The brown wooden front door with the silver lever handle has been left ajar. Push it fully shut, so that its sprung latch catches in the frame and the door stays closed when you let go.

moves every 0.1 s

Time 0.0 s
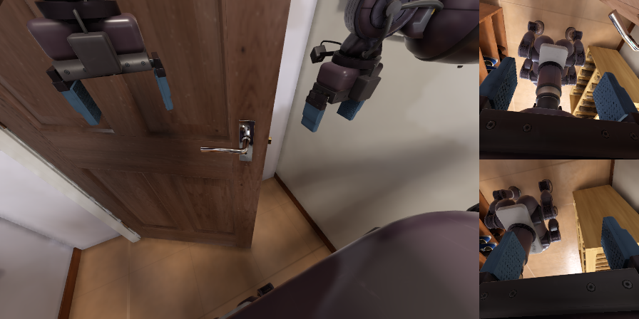C547 R545549328500600500591500541094e628504304 L454531310500600500591500542094e378499270

R500500500500500500460
R494495500503501501460
R485486501508503502460
R477479502512504503500
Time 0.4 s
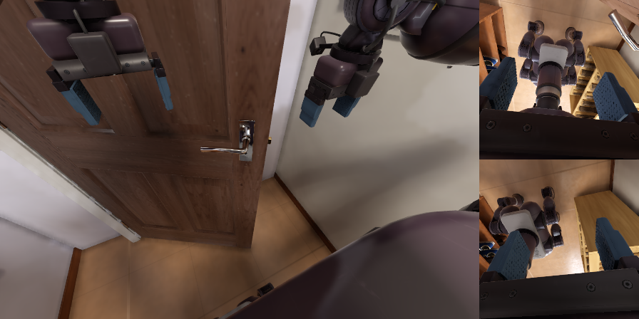C547 R540545328498600507592499538074e626508308 L454531310500600500591500542094e378499270

R473476502514505504460
R471474501515505504460
R470472501517506505460
R469472501518506505462
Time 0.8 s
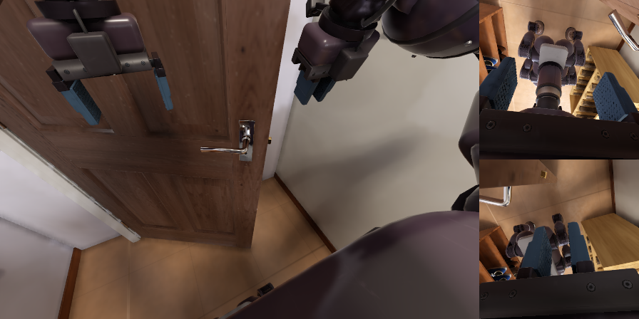C547 R528533329494595530595497530016e615516323 L454531310500600500591500542094e378499270

R469472501518506505500
R469472501518506505500e461481526
R470473502518506506500e466471517
R472474502518506506500e468468512
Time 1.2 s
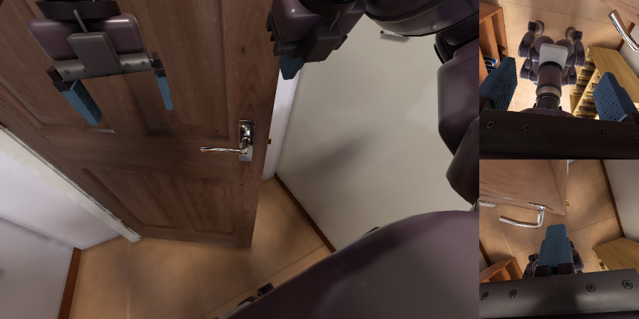C547 R515522330491583555598497521000e598510335 L454531310500600500591500542094e378499270

R473475505517506505500e469469510
R475477509516506505500e474470506
R481482514513504504500e485476500
R488487519510503503500e495483496
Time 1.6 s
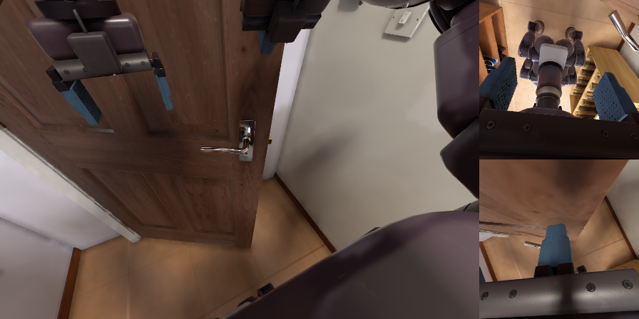C547 R506513334491569572599499513000e588498337 L454531310500600500591500542094e379499270

R495493522505501502500e507488492
R500498524502499501500e516492489
R502500527502498500500e520497490
R502500532503497501500e517502491
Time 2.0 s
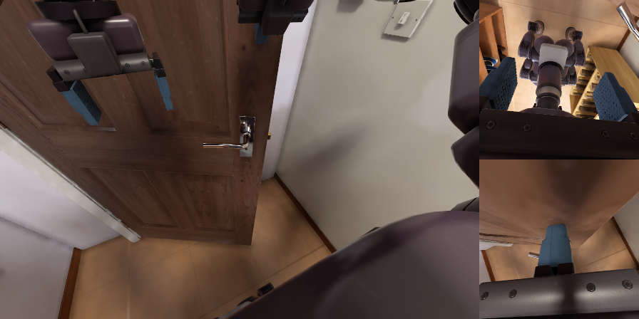C547 R505512345490565575599500514000e592494333 L454531310500600500591500542094e378499270

R502500535503497501500e517506493
R502500539504496501500
R500500545504496501500
R499501550504496502500
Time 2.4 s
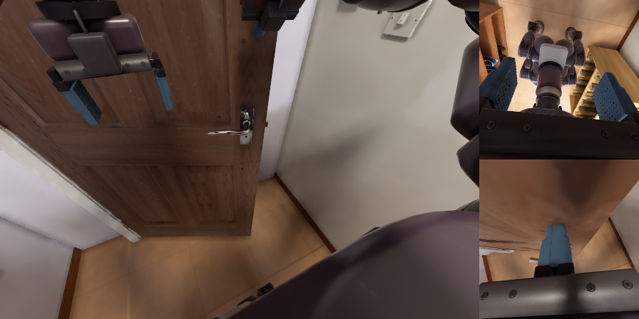C547 R506512362485561578598501519000e598497332 L454531310500600500591500542094e378499270

R497500555505495502500
R496500556506495502500
R494499556506495502500
R492500555505495502500
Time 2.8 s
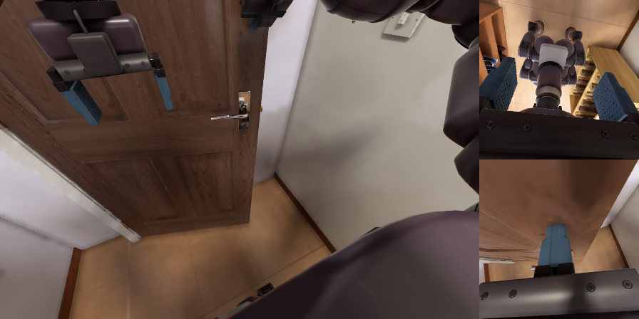C547 R504512386477554581597501526000e598502332 L454531310500600500591500542094e378499270

R490500556505495502500e489508509
R489500555505495501500e486507510
R488499552506496501500e482508512
R487500548505496502500
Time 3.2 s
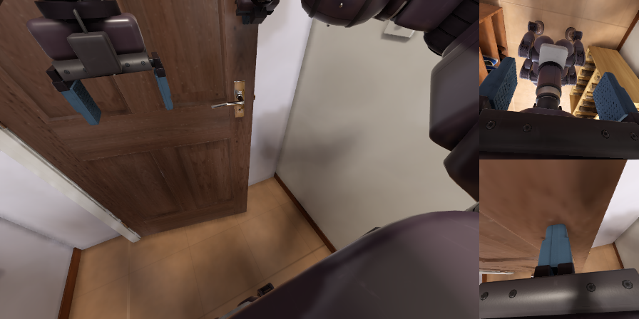C547 R500512408472548583595500532000e593505337 L454531310500600500591500542094e378499270

R486500544505496502500
R487499539504496502500
R488499534504497502500
R488500530503497502500
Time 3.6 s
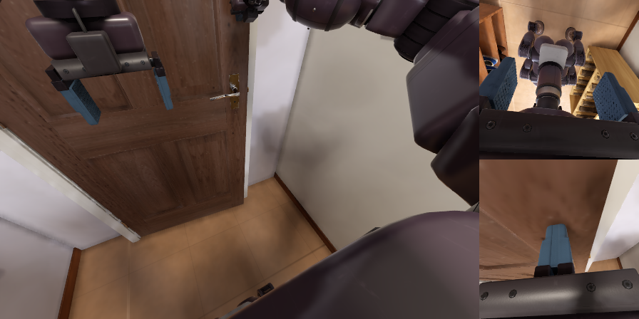C547 R495512423467543584593501537000e584509341 L454531310500600500591500542094e378499270

R489501526503497501500
R489500523502498501500
R490500520502498501500
R491499518502498501500
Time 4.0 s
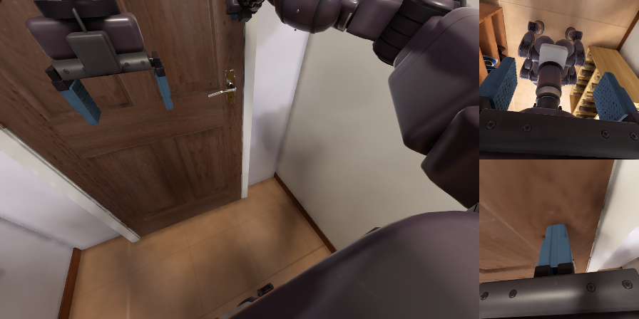C547 R491512434463539584592500540000e577511344 L454531310500600500591500542094e379499270

R493500517502498501500
R493500515
R492500518
R491500519501500500500
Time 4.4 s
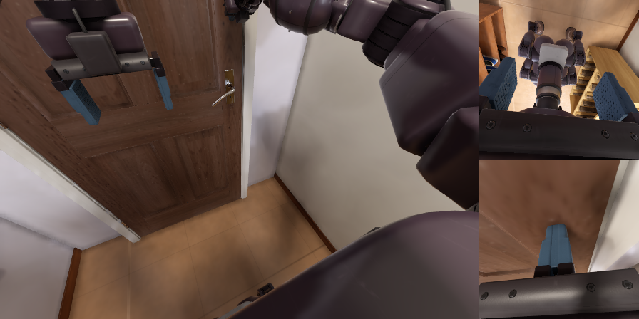C547 R489512439462538584591500541000e572512346 L454531310500600500591500542094e378499270

hold
hold
R499502502499500500510
R499502502499500500505
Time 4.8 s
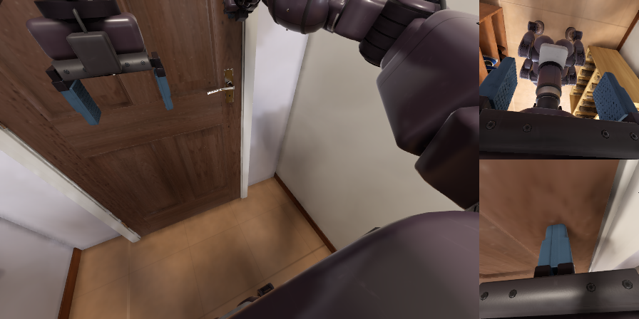C547 R488511440462538584591500541000e571512346 L454531310500600500591500542094e378499270

hold
hold
hold
R509503487
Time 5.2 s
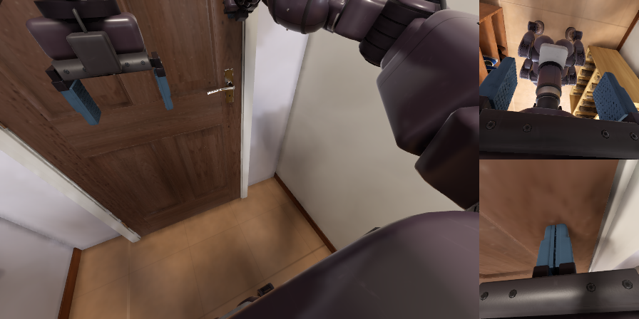C547 R488512439462538584591500541000e571511346 L454531310500600500591500542094e378499270

R514504469500500499540
R521505455500500500540
R523507449500500500540
R524512448500500500540
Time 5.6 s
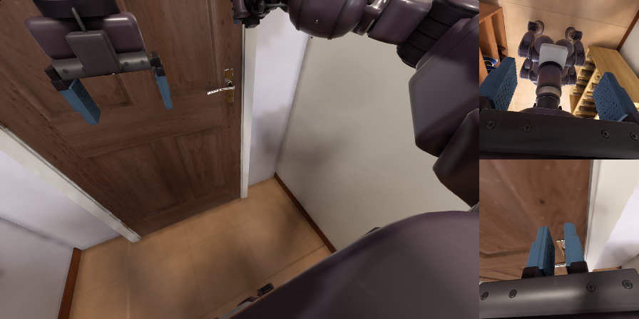C547 R496514423462537584591500541016e587511341 L454531310500600500591499542094e378499270

R522513451500500500540
R519510458500500500540
R515506467500500500540
R508504481499500499536
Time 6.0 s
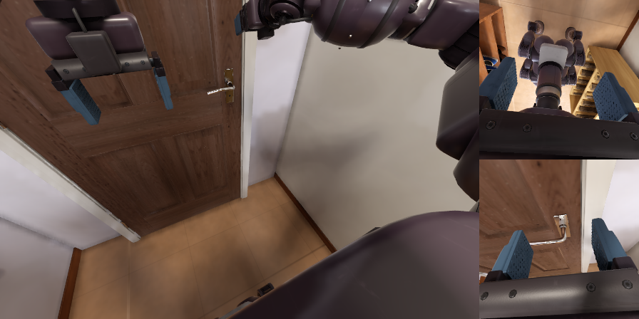C547 R504518406462537585591500541072e601510333 L454531310500600500591499542094e378499270

hold
R500501499
hold
hold
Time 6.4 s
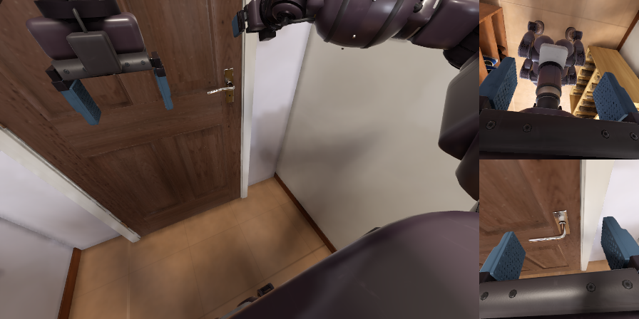C547 R505518404462538584591500541094e602510332 L454531310500600500591500542094e378499270

R500500500
hold
hold
hold
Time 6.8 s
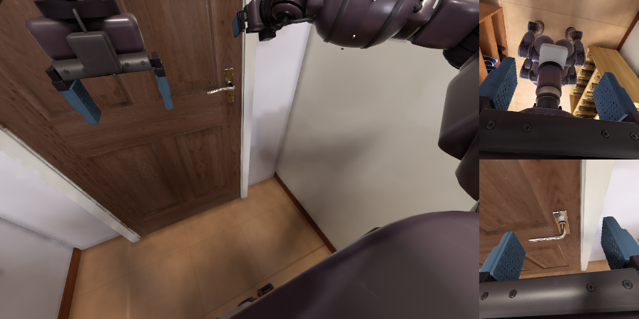C547 R505518404462538584591500541094e602510332 L454531310500600500591500542094e378499270

hold
hold
hold
hold
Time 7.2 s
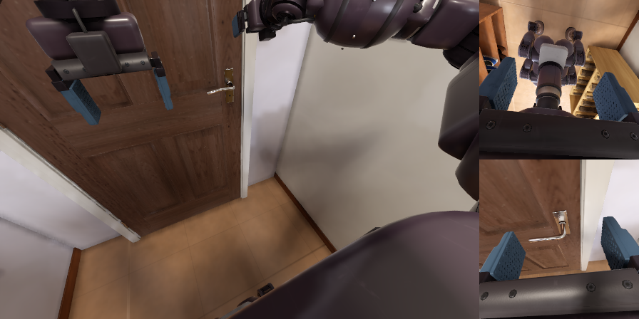C547 R505518404462538584591500541094e602510332 L454531310500600500591500542094e378499270

hold
hold
hold
hold
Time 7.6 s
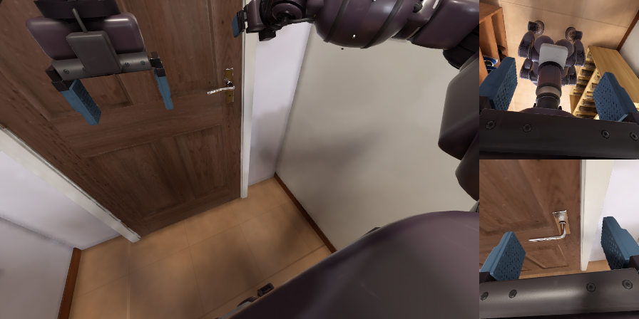C547 R505518404462538584591500541094e602510332 L454531310500600500591500542094e378499270

done
